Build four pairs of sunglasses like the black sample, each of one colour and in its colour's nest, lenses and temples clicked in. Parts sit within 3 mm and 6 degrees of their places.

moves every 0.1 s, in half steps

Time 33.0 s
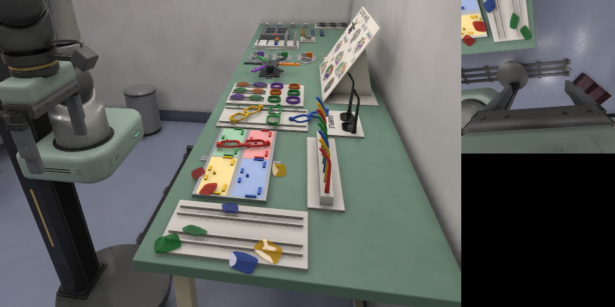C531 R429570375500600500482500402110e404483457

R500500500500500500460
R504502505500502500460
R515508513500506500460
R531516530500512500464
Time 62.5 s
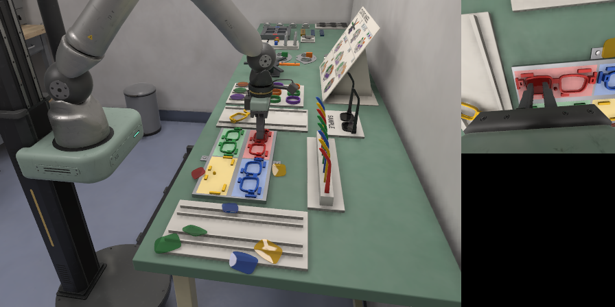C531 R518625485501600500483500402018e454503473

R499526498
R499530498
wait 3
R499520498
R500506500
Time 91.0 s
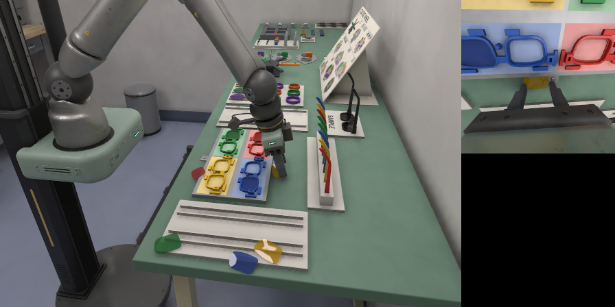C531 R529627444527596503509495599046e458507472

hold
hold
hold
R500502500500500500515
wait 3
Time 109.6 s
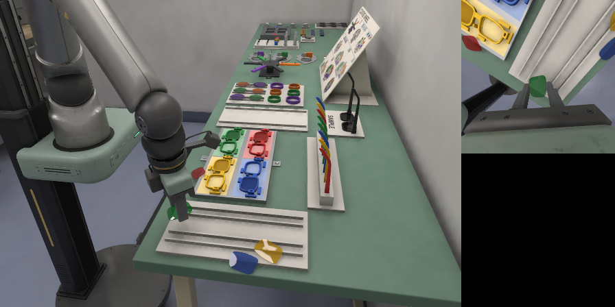C531 R470618393503599514545511412035e416498425

R528500595491468495500
R528500595490468493500e506478541
R527500597491468495500e508480541
R528500595491468495500e513484542
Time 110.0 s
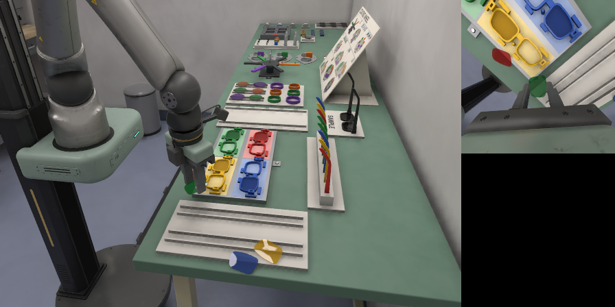C531 R477619417504600507569502428034e418493435

R531500596491468495500
R528500595490468498500
R529500597490468498500
R529498597490468498500
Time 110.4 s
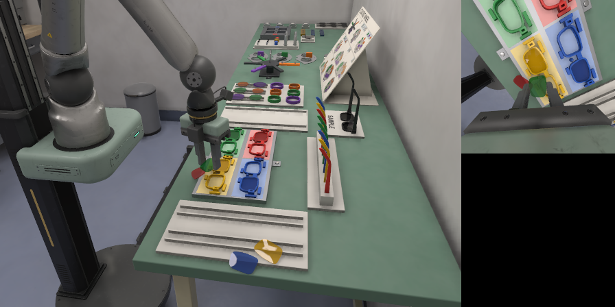C531 R484619439505600500585496447034e423491445

R528498593490468498500
R528500595490468498500
R528500595491470500500
R527500587491472500500
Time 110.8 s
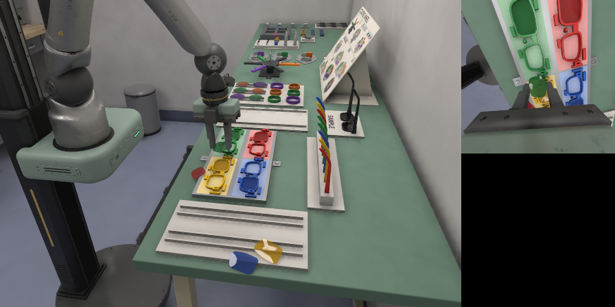C531 R490618458506600494594492467034e428490455

R524502575493476499500
R516500554496482500500
R508500532498488501500
R504500514
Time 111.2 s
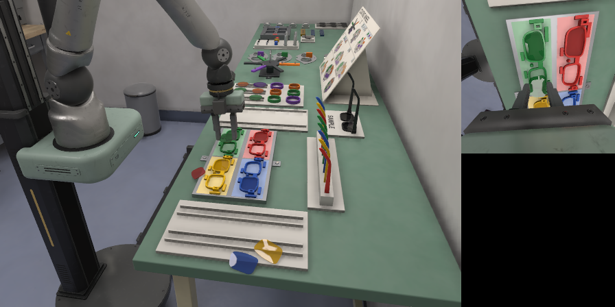C531 R493618470507599491598491482034e433491460

hold
R500500500500500500500
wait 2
R500508500
R501516502
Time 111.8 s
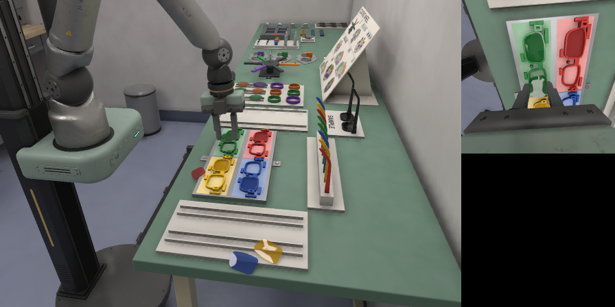C531 R494619470508599491598491482034e433491460

R502520499498500501500
R501520497
R502516499
R500510500499502498500
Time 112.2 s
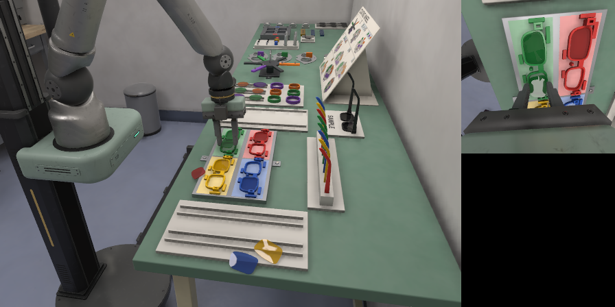C531 R494623470507599490598491482034e437493460

R500504500
R500500500500500500505
hold
hold
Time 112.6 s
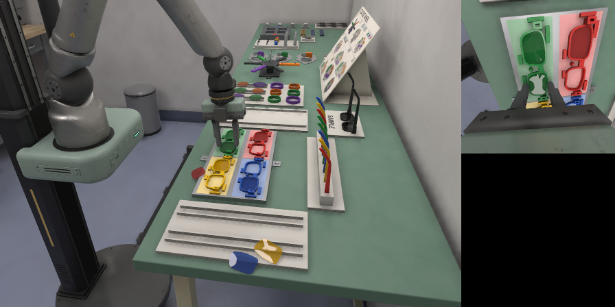C531 R494624470508599490598491481039e437493460

hold
R500498500
R500496500
R500496500504500505500
R501500502510498508469
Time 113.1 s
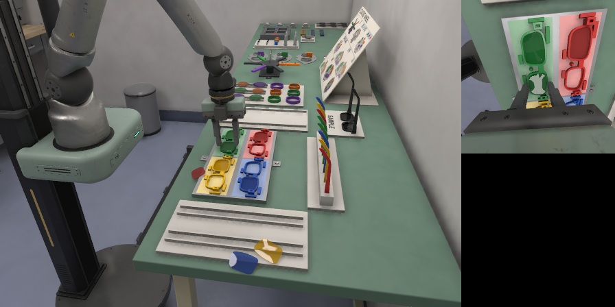C531 R494623470506599491598492481039e437493459

R502504499513498509500
R500502500511500510500
R500504500507500506500
R500508500
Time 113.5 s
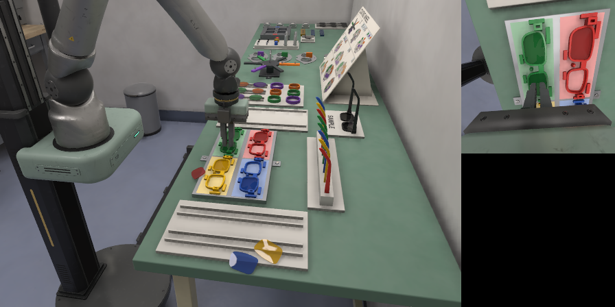C531 R494624470500600499598500481007e439496453

R501512502
R500512500
R500514500
R500518500
